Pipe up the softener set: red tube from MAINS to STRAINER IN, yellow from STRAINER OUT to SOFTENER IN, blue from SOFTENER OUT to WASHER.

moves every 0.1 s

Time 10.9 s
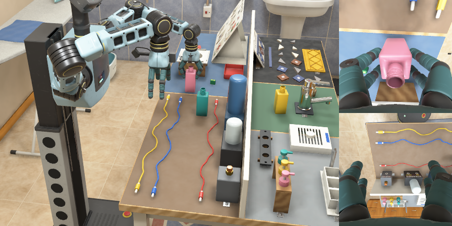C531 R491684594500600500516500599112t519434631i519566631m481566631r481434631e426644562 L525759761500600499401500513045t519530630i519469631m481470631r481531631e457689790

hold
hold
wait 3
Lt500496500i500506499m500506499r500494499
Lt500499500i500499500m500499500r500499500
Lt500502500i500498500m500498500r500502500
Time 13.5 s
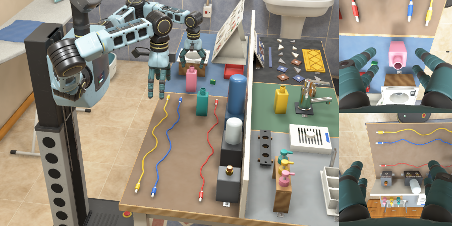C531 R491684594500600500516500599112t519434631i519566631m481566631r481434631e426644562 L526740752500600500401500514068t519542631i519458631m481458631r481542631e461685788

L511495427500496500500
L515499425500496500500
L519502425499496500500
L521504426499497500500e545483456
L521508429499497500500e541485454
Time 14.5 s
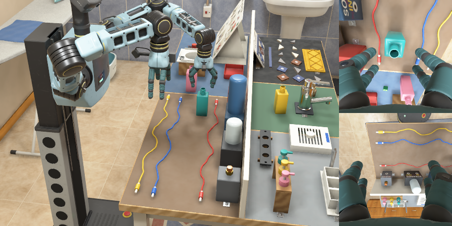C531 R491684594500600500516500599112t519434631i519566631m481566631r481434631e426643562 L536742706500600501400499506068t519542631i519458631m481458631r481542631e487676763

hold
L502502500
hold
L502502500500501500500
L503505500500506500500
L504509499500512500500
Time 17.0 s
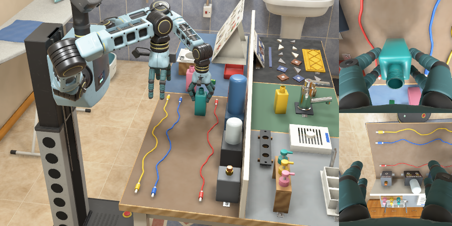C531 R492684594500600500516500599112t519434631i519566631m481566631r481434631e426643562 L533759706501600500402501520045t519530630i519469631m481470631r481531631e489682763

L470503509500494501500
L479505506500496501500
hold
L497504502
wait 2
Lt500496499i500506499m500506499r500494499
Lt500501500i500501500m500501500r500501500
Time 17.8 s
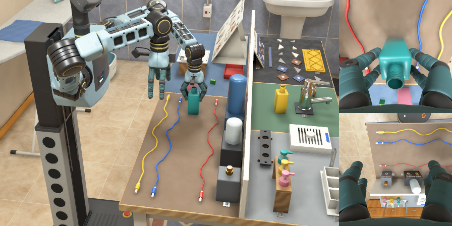C531 R491684594500600500516500599112t519434631i519566631m481566631r481434631e426643562 L526759708500600500401500516046t519530630i519468631m481469631r481531631e485682768

Lt500502500i500498500m500498500r500502500
Lt500504500i500496500m500496500r500504500
L501503501t500511500i500490500m500489500r500510500
Li500490500m500489500
Li500494500m500493500
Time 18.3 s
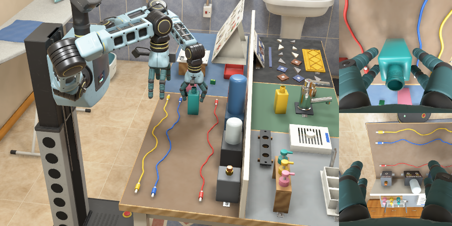C531 R491684594500600500516500599112t519434631i519566631m481566631r481434631e426643562 L526760708500600500401500516063t519540631i519460631m481461631r481539631e485682768

Lr500503500
hold
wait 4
R501501502502498500500
R501502504505496499500e491503494
R501502507510492498500e486504493
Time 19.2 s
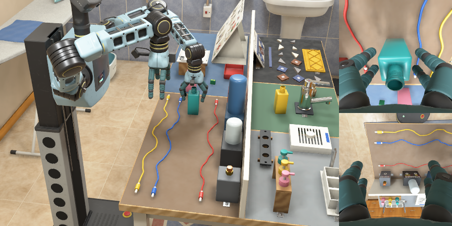C531 R491684595500600503514497599112t519434631i519566631m481566631r481434631e426644562 L526760708500600500401500516068t519542630i519458631m481458631r481542631e485682768

R501502510515488496500e482504492
R502501513520485493500e477507489
R504498516525482488500e473509487
R506494518530480483500e470512485
R508487520534478477500e467516484
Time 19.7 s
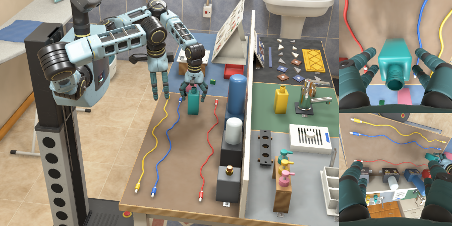C531 R492683601509594533490468594112t519434631i519566631m481566631r481434631e419645559 L526760708500600500401500516068t519542630i519458631m481458631r481542631e485682768

R512479520538479470500e465520483
R516470518540481463500e464524482
R522461512540486455500e463529481
R527453502540493448500e464534480
R531447489538502444500e466539480
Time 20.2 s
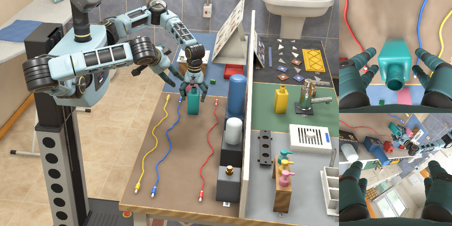C531 R499669607537551578446444563112t519434631i519566631m481566631r481434631e408653553 L526760708500600500401500516068t519542630i519458631m481458631r481542631e485682768

R535447473535512443500e470544480
R539453457531522446500e474547481
R543468444526532452500e480549482
R546489436520540463500e486550484
R548516437513544478500e493550486
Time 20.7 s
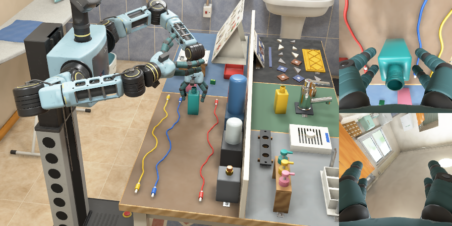C531 R514653589574485566434462565112t519434631i519566631m481566631r481434631e400669545 L526760708500600500401500516068t519542630i519458631m481458631r481542631e485682768

R549543445509544495500e500551487
R549556462512536513500e512550488
R546547483524523527500e524543490
R541525505537509534500e535535493
R534507527546499538500e544522496 Le498498501
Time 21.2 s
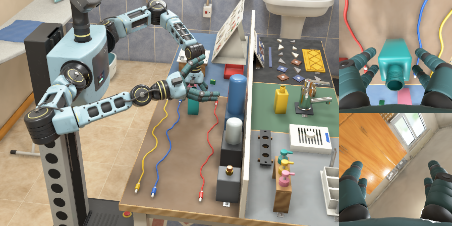C531 R531667576595490530472434569112t519434631i519566631m481566631r481434631e407688541 L526760708500600500401500516068t519542630i519458631m481458631r481542631e485682768

R529512540548495546500e549511499 Le499498500
R524538539543499555500e549503502
R518571525533506563500e545500504
R507594508522513567500e538501505
R495602494514519566500
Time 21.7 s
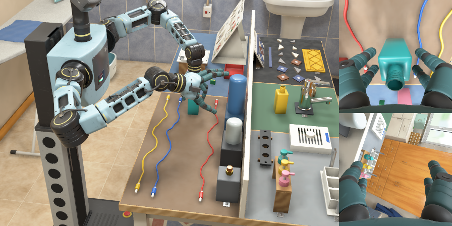C531 R538689586584544532537411527112t519434631i519566631m481566631r481434631e427692542 L526760708500600500401500516068t519542630i519458631m481458631r481542631e485682768

R483598487508522563500
R473587484503524559500
R467573484499524554500
R463559485496523549500
R463547486494521543500
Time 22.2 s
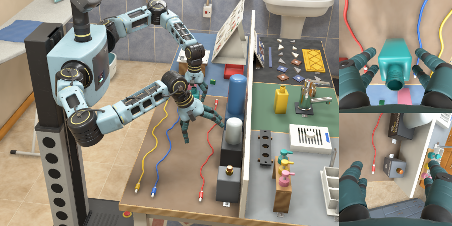C531 R528718580544588517589454506112t519434631i519566631m481566631r481434631e438693545 L526760708500600500401500516068t519542630i519458631m481458631r481542631e485682768

R465535487493519537500e516506507
R469526489493516531500
R474518491493513526500
R480512493494510520500
R486508495495507514500
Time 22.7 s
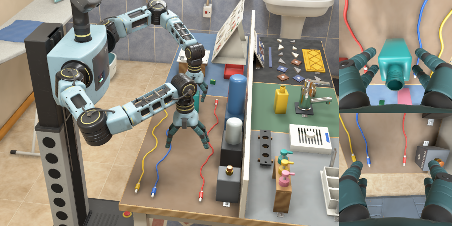C531 R514729575505600503599495487112t519434631i519566631m481566631r481434631e444695548 L526760708500600500401500516068t519542630i519458631m481458631r481542631e485682768

hold
R497503499498502504500
hold
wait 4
R502502501
R503502501
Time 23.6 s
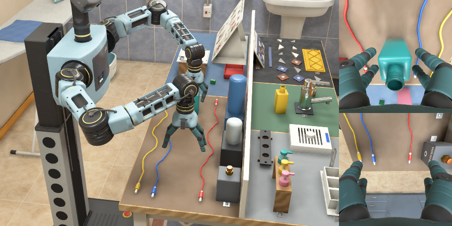C531 R513729574500600500599500484112t519434631i519566631m481566631r481434631e446695549 L526760708500600500401500516068t519542630i519458631m481458631r481542631e485682768

hold
hold
hold
hold
R503507501t500512500i500488500m500488500r500512500 L502488503
R505513500 L502475507
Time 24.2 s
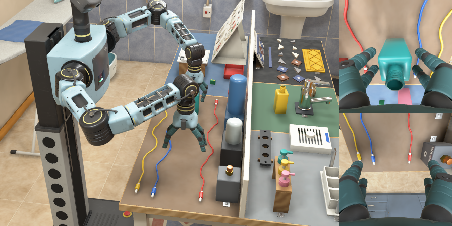C531 R513730575500600500599500484111t519437632i519564631m481564631r481436631e446695549 L526759708500600500401500516068t519542630i519458631m481458631r481542631e485682768

R507521499t500511500i500489500m500489500r500511500 L503463513
R508527498t500510499i500490499m500490499r500510499 L505460521e483486516
R509535497t500511500i500489500m500489500r500511500 L513467535
R509543496t500511500i500489500m500489500r500511500 L522481547t500493500i500506500m500506500r500494500
R513547495t500512500i500489500m500488500r500512500 L536503545t500487500i500512500m500512500r500488500
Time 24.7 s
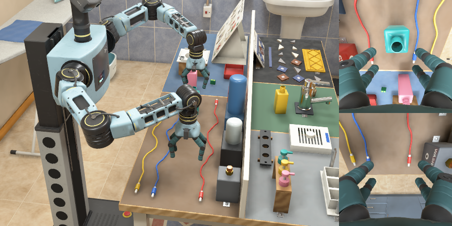C531 R515739574500600500599500484077t519454631i519548631m481548631r481452631e446699549 L528747715501600500401501516068t519542630i519458631m481458631r481542631e480679774

R519550494t500512500i500489500m500489500r500511500 L547522535t500487500i500512500m500512500r500488500
R524549493t500512500i500489500m500489500r500511500 L555538517t500499500i500502500m500502500r500498500
R527547492t500510500i500489500m500488500r500512500 L556545503t500496500i500507499m500507499r500493499e531514466
R525542494499500500500t500505500i500494500m500495500r500505500 L546546494i500505500m500505500r500495500e528514466
R522535496t500503500i500495500m500495500r500505500 L533540490t500497500i500504500m500504500r500496500e522513471
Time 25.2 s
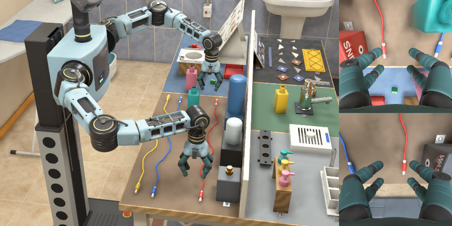C531 R523758571499600500599501484044t519472631i519531631m481531631r481469631e451705553 L547757725499600500401499516043t519529631i519471631m481471631r481529631e487684766

R515524498t500504499i500494499m500494499r500506499 L519529492t500494500i500509499m500509499r500491499e513509482
Rt500514496i500479494m500479494r500521494 Lt500499500i500502500m500502500r500498500
Rt500505499i500492498m500492498r500508498 Lt500495500i500507499m500507499r500493499
R502503501t500496501i500502501m500503501r500497501 L503504499t500501501i500497501m500497501r500503501
R502502501500500500500t500492502
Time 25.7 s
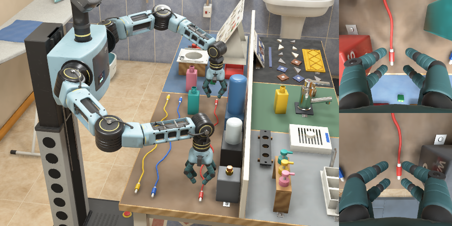C531 R527764570500600500599500484025t519478630i519520629m481520629r481480629e453706556 L551764723500600500401500516032t519525631i519477630m481477630r481523630e491686761

Ri500507502
Lt500501500i500498500m500498500
R501502501t500495500i500506500m500505500r500495500 L501504501t500505500i500495500m500495500r500505500
R500510500i500505500 L501511500
R499519499 L500521500
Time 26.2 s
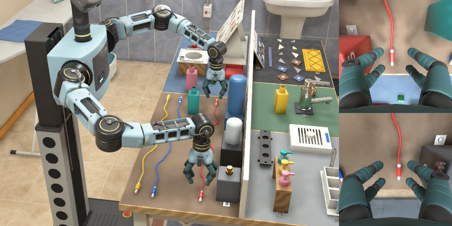C531 R527764570500600500599500484043t519470631i519529631m481529631r481471631e454707556 L551765722500600500401500516043t519530631i519471631m481471631r481529631e491687761

R500527499 L500528500
R501531499 L501532500
R501530500 L501531500499500500500
R501527500 L501528500
R501520501 L501521500
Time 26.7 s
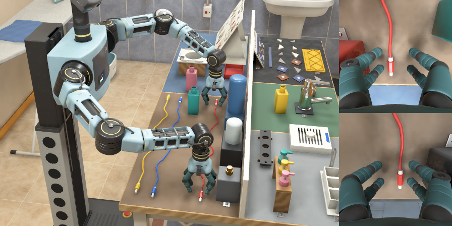C531 R526775570499600500599500484046t519469631i519531631m481531631r481469631e453710557 L551775722500600500401500516046t519531631i519469631m481469631r481531631e492691759

R501513501
L502507501
hold
hold
L502504501
hold
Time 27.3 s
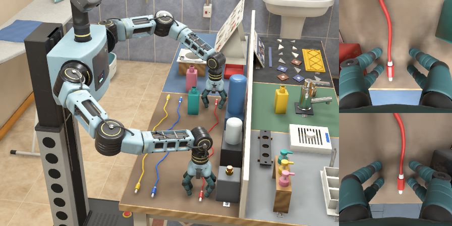C531 R526777570500600500599500484046t519469631i519531631m481531631r481469631e453711557 L551777722500600499401500516046t519531631i519469631m481469631r481531631e492693759

Lt500500499
Rr500499500
hold
Rt500506500i500494500m500494500r500506500 Lt500494500i500506500m500506500r500494500
Rt500512500i500488500m500488500r500512500 Lt500489501i500512500m500512500r500488500
Rt500512500m500488500 Lt500489501i500512500
R501504501t500512500i500488500m500488500r500512500 Lt500488500i500513500m500512500r500488500
Rt500510500i500487500m500488500r500512500 Lt500489500i500511500m500513500r500487500
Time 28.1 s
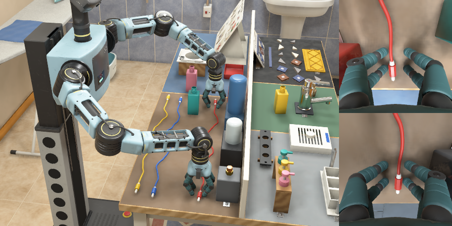C531 R526777570500600500599500484024t519482631i519522631m481520631r481480631e453711557 L551777722500600499401500516024t519521632i519481631m481479631r481522631e492693759

Rt500508498i500486496m500487496r500513496 Lt500494500i500506500m500506500r500489500
Rt500524488i500462479m500464479r500536479 Lt500495500i500505500m500506500r500495500
R500504500500500501500t500534475i500450456m500452456r500548456 Lt500492497i500512495m500513495r500489496
Rt500533473i500454453m500450449r500549449 Lt500477488i500533480m500535480r500469481
Rr500548450 Lt500468478i500544462m500547462r500456463
